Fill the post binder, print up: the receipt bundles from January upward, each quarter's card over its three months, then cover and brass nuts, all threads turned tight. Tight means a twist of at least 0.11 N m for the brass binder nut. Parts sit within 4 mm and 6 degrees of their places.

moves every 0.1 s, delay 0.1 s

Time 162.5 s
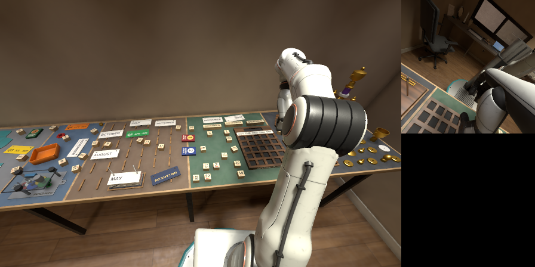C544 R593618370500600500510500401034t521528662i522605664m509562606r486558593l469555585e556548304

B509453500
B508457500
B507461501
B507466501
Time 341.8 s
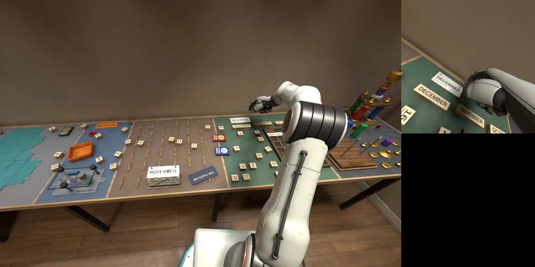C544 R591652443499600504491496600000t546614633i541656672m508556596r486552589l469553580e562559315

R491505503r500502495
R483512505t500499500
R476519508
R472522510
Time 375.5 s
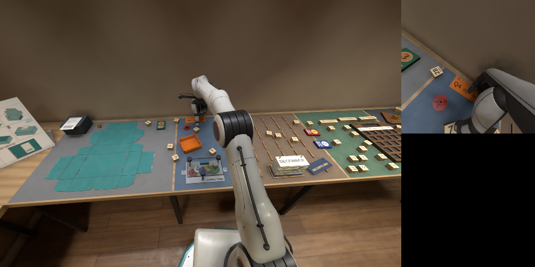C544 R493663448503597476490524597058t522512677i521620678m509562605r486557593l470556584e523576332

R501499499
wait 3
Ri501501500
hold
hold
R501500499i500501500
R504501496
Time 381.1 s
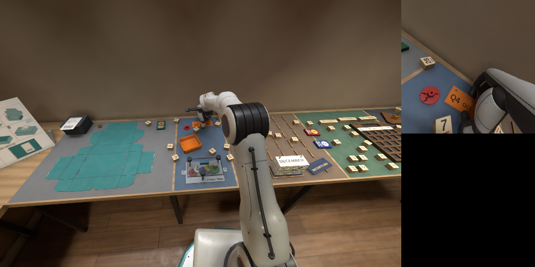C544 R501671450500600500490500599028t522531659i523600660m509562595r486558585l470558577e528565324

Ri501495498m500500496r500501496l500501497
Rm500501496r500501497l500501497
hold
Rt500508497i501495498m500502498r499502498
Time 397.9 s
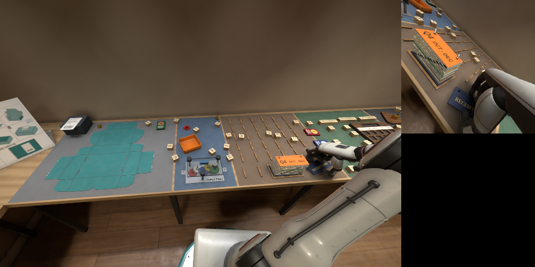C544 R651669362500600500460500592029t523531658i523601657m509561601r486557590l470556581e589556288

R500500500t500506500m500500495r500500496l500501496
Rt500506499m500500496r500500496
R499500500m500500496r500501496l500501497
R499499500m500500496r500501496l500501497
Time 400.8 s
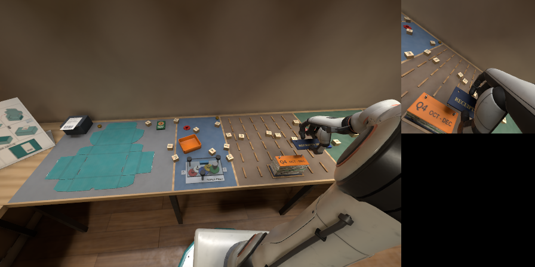C544 R623633369500600500493500600030t523532657i523601657m509564589r486561579l469559572e555538272

hold
R494504495
R489510490499500501500
R485515486
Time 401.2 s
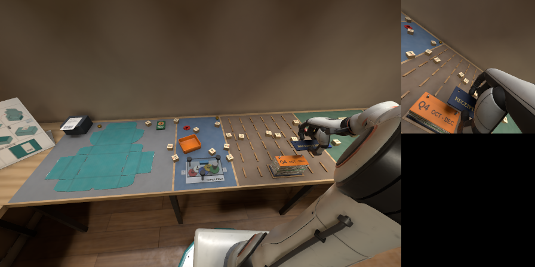C544 R621635367499600500493500600030t523532657i523601657m509564589r486561579l469559572e553537271

R482517484499500501500
R482515485499500501500
R485511487499500501500
R486507488
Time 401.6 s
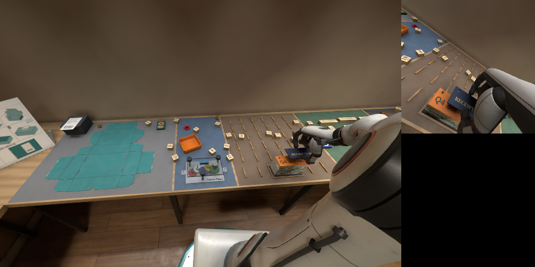C544 R614642360498600498493501600030t523532657i523601657m509564589r486561579l469559572e549536268

R489503490
R494501494
R498500498
hold
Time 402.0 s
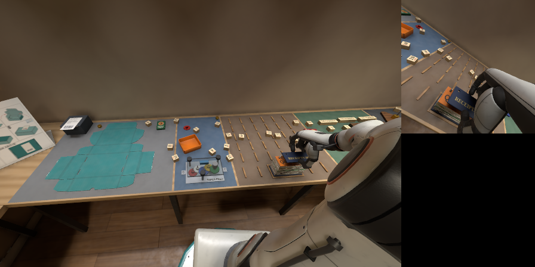C544 R611643358498600498493502600030t523532657i523601657m509564589r486561579l469559572e547536265

hold
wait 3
R498500499
R496500499
R495499499
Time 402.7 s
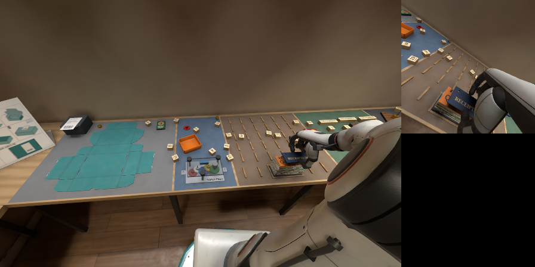C544 R610643358498600498493502600030t523532657i523601657m509564589r486561579l469559572e546536265

R494499499
R494500498
R494500498
R494499499501500499500
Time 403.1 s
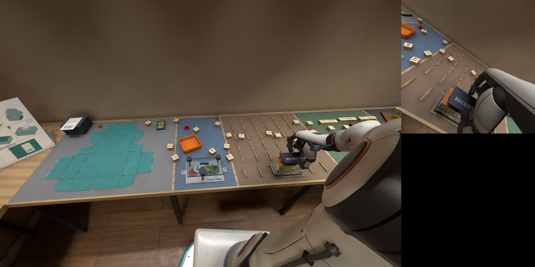C544 R607643357498600498493502600030t523532657i523601657m509564589r486561579l469559572e545536264

R494500499
R494501499
R496501500
R497501500
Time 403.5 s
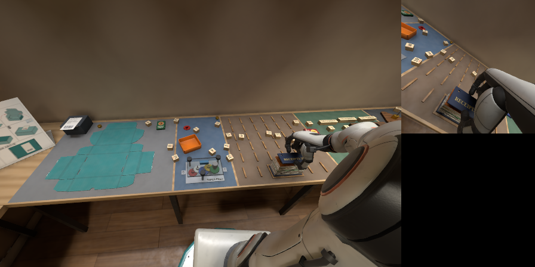C544 R605643357499600499493501600030t523532657i523601657m509564589r486561579l469559572e543535263

R499503501
R501504502
R501504501
R500504500
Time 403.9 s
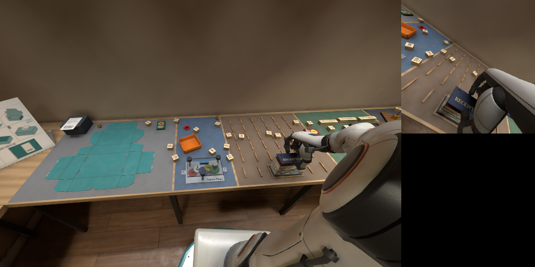C544 R605645358499600499493501600030t523532657i523601657m509564589r486561579l469559572e544536263

R499504499
R500504499
R500502500
hold
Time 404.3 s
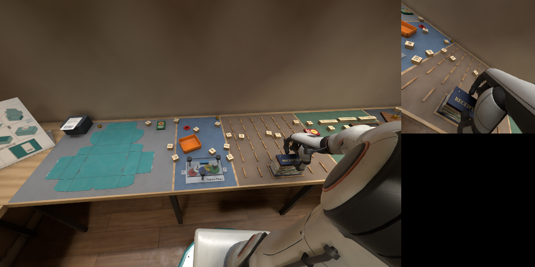C544 R605647358499600499493501600030t523532657i523601657m509564589r486561579l469559572e545536264

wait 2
R500500499
R500502499
R500504499501500500500
R500504500
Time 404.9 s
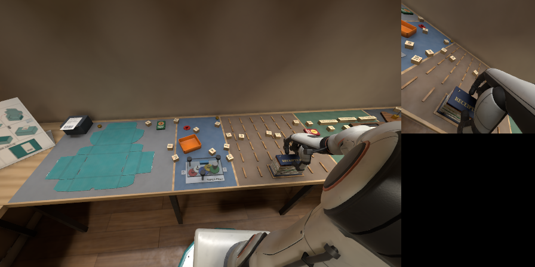C544 R605648358499600499493501600030t523532657i523601657m509564589r486561579l469559572e545536264

R500503500
hold
hold
hold
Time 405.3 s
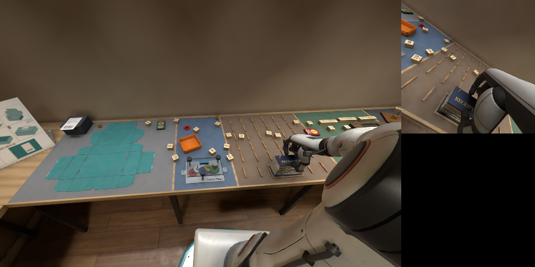C544 R605649358499600500493500600030t523532657i523602657m509564589r486561579l469559572e545536265

R499500501
R499500500
R499500499
hold
R500500499
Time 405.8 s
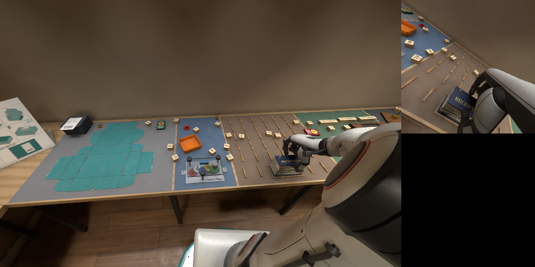C544 R605649358499600500493500600030t523532657i523602657m509564589r486561579l469559572e545536264

R501500499
R501500500
hold
hold
R499500500
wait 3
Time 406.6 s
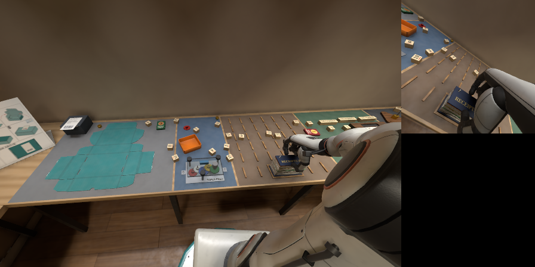C544 R605649358499600500493500600030t523532657i523602657m509564589r486561579l469559572e545536264

R500499500t500504499i500496499
Rt500499500i500499500
R500498499t500499501i500501502
R500497499t497498504i500502504
R500495500t497498505i499503505m500500501r500500501l500500501
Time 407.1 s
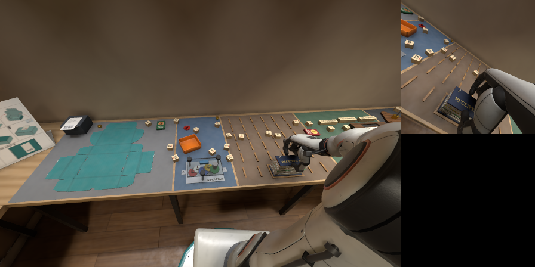C544 R605648357499600500493500600032t523531659i523603659m509564589r486561579l469559572e545536264

R500493500t497498504i499502504m500499507r500499502l500499502
R499485500t498499501m500499508r500497509l501497508
R499477500500500499500m500500509r500498506l501498505
R499474500t502499500m500500508r500496506l502497505
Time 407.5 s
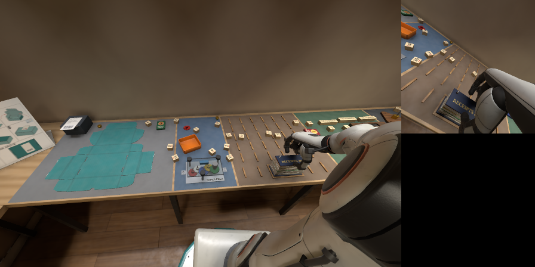C544 R605642358499600500493500600034t519529662i522605663m509563598r486558587l469556578e542535262

R500478499m500499507r500498505l501498504
R500487499t502499500m500499505
R500496500500500500500r500500503
Rr500501502l500501502
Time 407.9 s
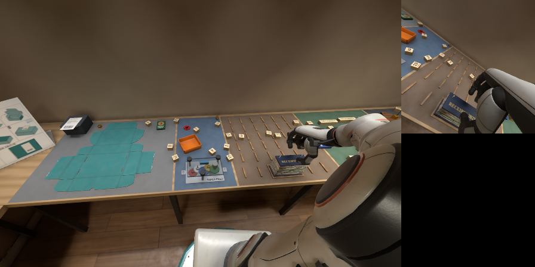C544 R605636358500600500493500600034t522528662i522605663m509562605r486556591l470554582e540535260

R500500500r500501502
hold
Rt501496504i500506506m499500506
Rt503484511i502520513m498502528r500500501
Rt501471514i506533514m498531559
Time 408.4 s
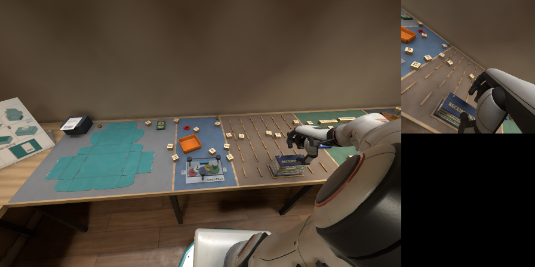C544 R605636358500600500493500600039t522525664i522609668m508561609r486557593l469555584e540535260

Rt497467509i506530507m500577562l501500501
Rt497474502i509520500m502574540
Rt501487499m502552512
Rt500494499i505505499m501522500
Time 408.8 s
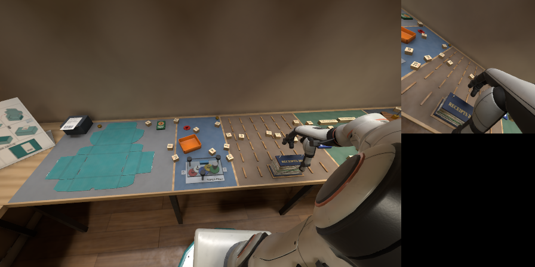C544 R605636358500600500493500600130t521488676i531645678m508634678r486557594l470555585e540535260

hold
hold
R494500508t500509501i500492501m500494500
R487500517t500511501i500486501m500488500
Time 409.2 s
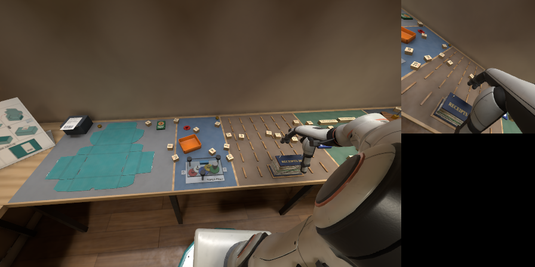C544 R605636358500600500493500600136t521485675i534648677m509648678r486557594l470555585e540535260

R480500527t500513501i500486501m500487501
R475499534t500512500i500489500m500487500
R471499539501499500500t500513500i500489500m500488500
R471500540t500512500i500490500m500488500
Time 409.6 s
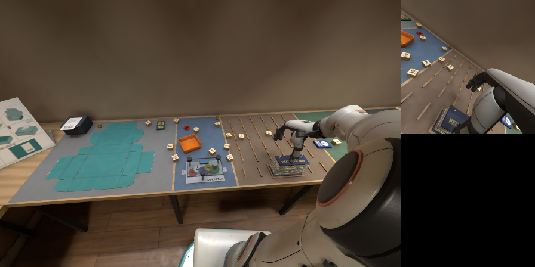C544 R596636371500600499493501600108t522502677i534630678m509631678r486557594l470555585e543536264

R470500541t500513500i500489500m500488500
R469500541t500511500i500489500m500488500
R469499540t500510500i500489500m500488500
R470499541t500510500i500488500m500488500
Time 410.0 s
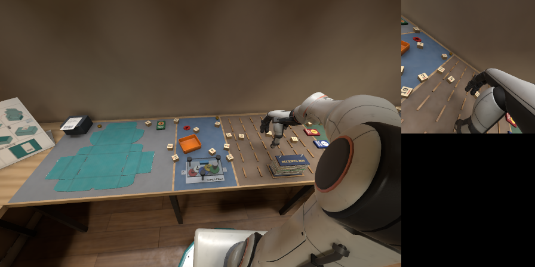C544 R583636389500600499492501600078t522517677i534616678m509616678r486557594l470555585e546536271

R470499542t500509500i500488500m500488500
R470499541t500509500i500487500m500488500
R470499540t500509500i500487500m500488500
R470500540t500510500i500494500m500495500
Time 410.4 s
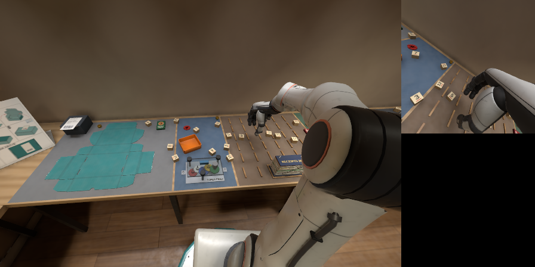C544 R569636407500600499492501600051t521528677i534600678m509601678r486557594l470555585e547539283

R469501541t500510500i500495500m500495500
R470503541t500503499i500496499m500497499r500500499l500500499
R471506540t501513496i499490497m500490497r500500496l500501497
R472509539t500502500i500499500m500499500r499500500l500501500
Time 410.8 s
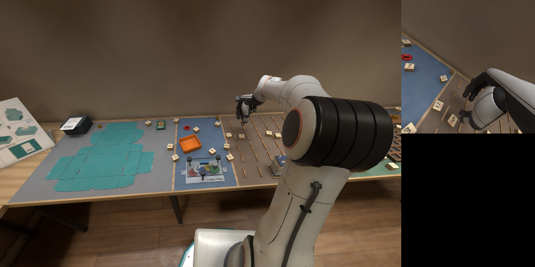C544 R556638425500600499492501600034t522537676i534592678m509594677r486557594l470555584e546544297

R472513539t500508499i499497500m500497500r500500499l501500500
R473517538t499494502i500505501m500504501r500500502l500500502
R475519534t499497501m500502501
R478519530l500500501
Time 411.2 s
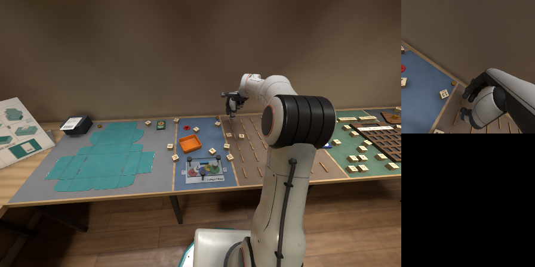C544 R543645442500600498492502600028t522542676i533591677m509592677r486557593l470556584e543553312

R484515523
R489511516
R495504507
hold
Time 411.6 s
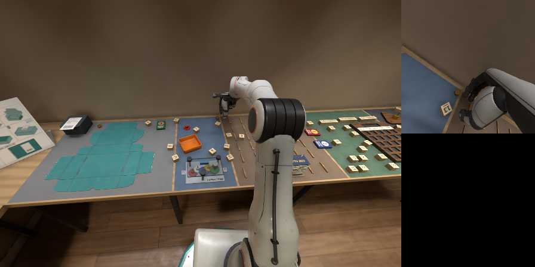C544 R537651451500600499492501600033t521539676i533593678m509593678r486557594l470556585e542558319

hold
hold
hold
hold
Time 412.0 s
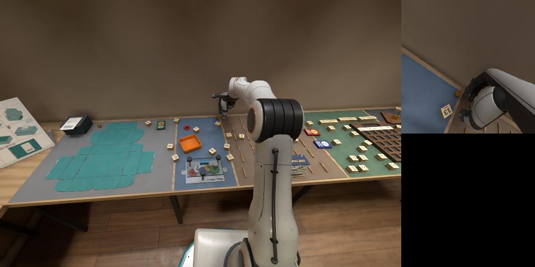C544 R537651451500600500493500600033t521539676i533593678m509593678r486557594l470556585e542558319

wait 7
R501499499
hold
hold
R501498499
hold
R500499499t500497500i500503500m500503500
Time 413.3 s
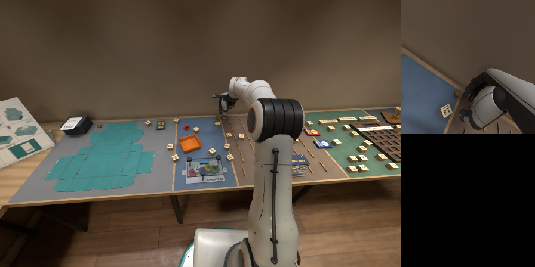C544 R537651451500600500493500600033t521539676i533593678m509593678r486557594l470556585e542558318

R499500500500502500500t500492500i500508500m500509500
R498500501500504500500t500487500i500513500m500514500
R497500501499505500500t500483500i500516500m500516500
R497500500499505500500t500482500i500517500m500517500
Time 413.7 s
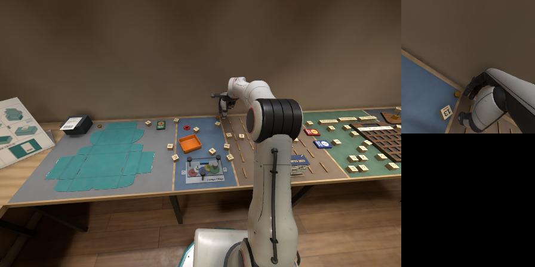C544 R536651452500600499498501600059t521527677i533607678m509607678r486557594l470556585e541558319

R496500501499507500500t500482500i500517500m500517500
R495500501499508500500
R494501502499509500500
R494501502499509499500
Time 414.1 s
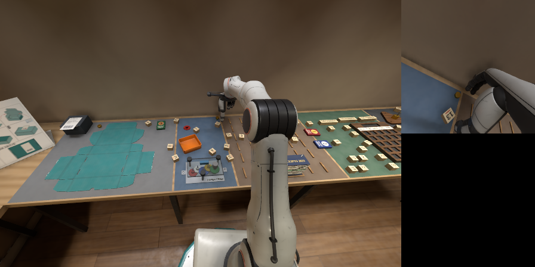C544 R534652453499600498510502600093t521509677i533623678m509624678r486557594l470556585e539559320

R494501502499510500500
R493501503499510500500
R494501503499510500500
R493501503499511500500
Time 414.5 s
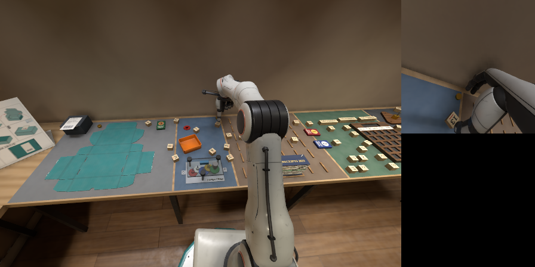C544 R531653454498600496525504597094t521509677i533623678m509624678r486557594l470556585e536562322

R494501502499511500500
R494501502499510500500
R494502502499510500500
R494502502499509500500
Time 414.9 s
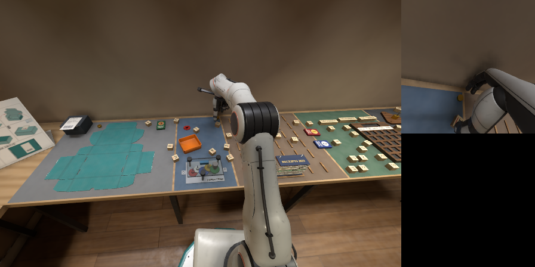C544 R528654455497600495541506591094t521509677i533623678m509624678r486557594l470556585e533565325

R494502502499509500500
R495502502499509500500
R495503502499508500500
R497504501499507500500
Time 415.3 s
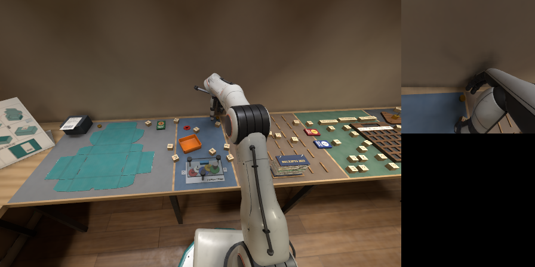C544 R525655456496600494553507585094t521509677i533623678m509624678r486557594l470556585e530569328

R498506500499504500500
R499508500499502501500
R499508500500502501500
R500506500
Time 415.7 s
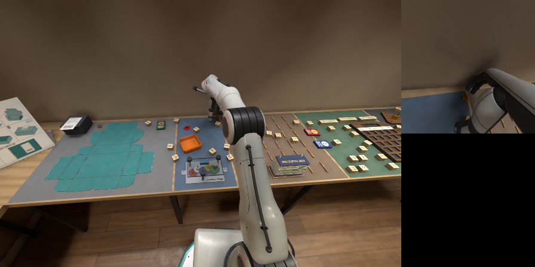C544 R525659457495600493557509581094t521509677i533623678m509624678r486557594l470556585e529572330

R500504499
hold
hold
R500498499
hold
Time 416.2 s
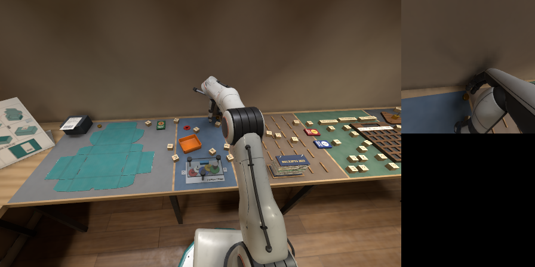C544 R524660457495600493558509581094t521509677i533623678m509624678r486557594l470556585e529572330

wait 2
R500505499500501500500
R500510499
R500512499
R500508498t500503500i500497500m500497500
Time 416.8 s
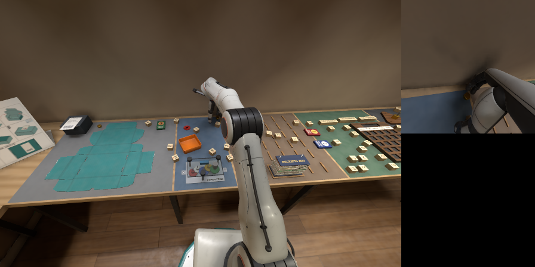C544 R524663457495600493558509581094t521509677i533623678m509624678r486557594l470556585e529573331

R498504495t501507500r500500499l501500499
R495500492t500503500m500498500r499500500l501500500
R494499490t500503500i500498500m500499499r499500500
R495500490t500511500i500493500m500494499r500500498l500500498
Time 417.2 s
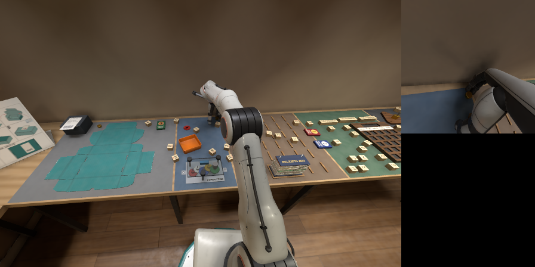C544 R522665455495600493558509581086t521514677i533621678m509622678r486557593l470556584e528571329

R495500490t501524498i500487500m500488498r500500496l500500496
R494498490t500502500i500496500m500496500r500500501l500500501
R494499490t500498500i500499500
R495499491t499491501m500500501r500500503
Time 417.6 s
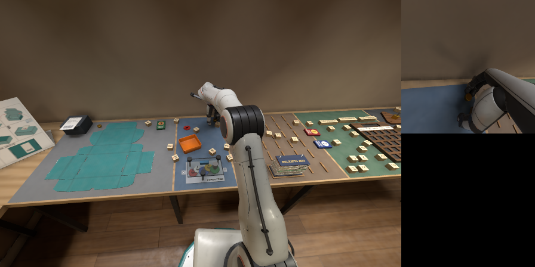C544 R520665451495600493558508581066t522526676i533612678m509614677r486557592l469556583e527568327

R498496495t500497500
R501492500i500499500
R503486501
R504481499500500499500
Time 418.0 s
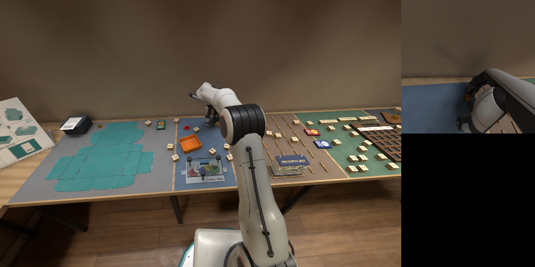C544 R519663450495600493558508581071t521520676i533613678m509613678r486557594l469556585e527567326

R510476498503500498500
R516475497505500497500t500503500i500498500m500498500
R518479496504500497500t500508500i500492500m500492500
R513485497503500497500t500512500i500488500m500489500
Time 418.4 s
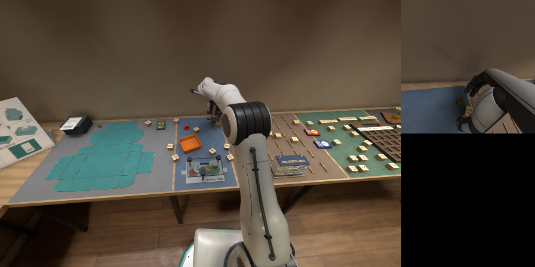C544 R524654449498600498558503581069t521522676i533611678m509611678r486557594l469556585e529561321

R507493499t500511500i500489500m500489500
R502498499t500510500i500489500m500489500
Rt500509500i500496500m500496500
Rt500502500i500496500m500496500
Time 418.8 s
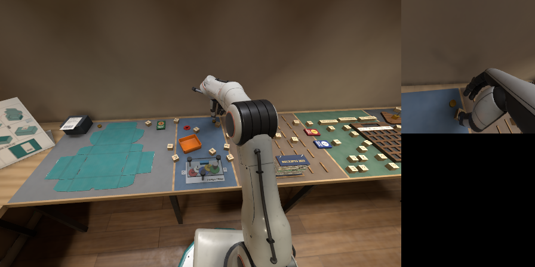C544 R527651449500600500559500581041t521535677i533597678m509597678r486557594l469556585e529560320

Rt500503500i500497500m500497500
Ri500498500m500498500r500500499l501500499
Rt501515497i499493499m500493498r500501497l501500497
Rt500502500i500499500m500499500r501500500l501500500
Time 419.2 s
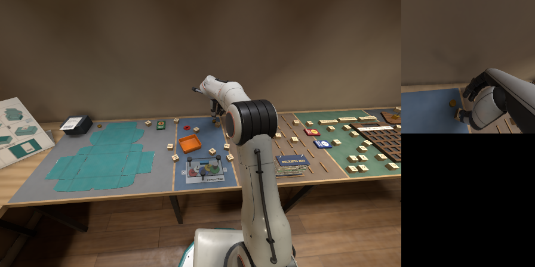C544 R527651449500600500559500581033t521539677i533593678m509594678r486557594l470556584e529560320

Rt501510498i500494499m500495499r500500498l500500498
Rt499493501i501503500m500502501r500500502l500500502
Ri501503501l500500501
hold
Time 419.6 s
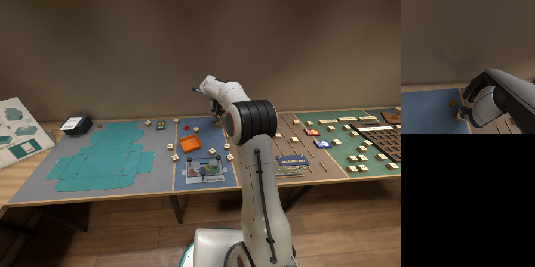C544 R527651449500600500559500581025t522545676i533591677m509591677r486557593l470556584e529560320

R500499500
R497502504
R494506508
R493512510
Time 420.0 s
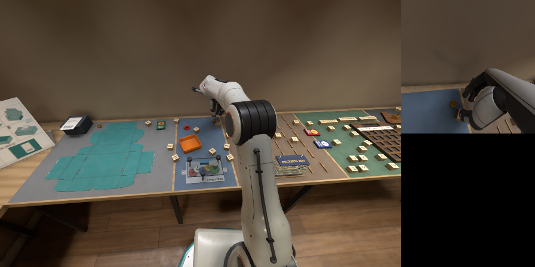C544 R525652451500600500559500581032t521540676i534593678m509593677r486557594l470556585e528562322

R493515509
R495514506
R499510502
R501505500
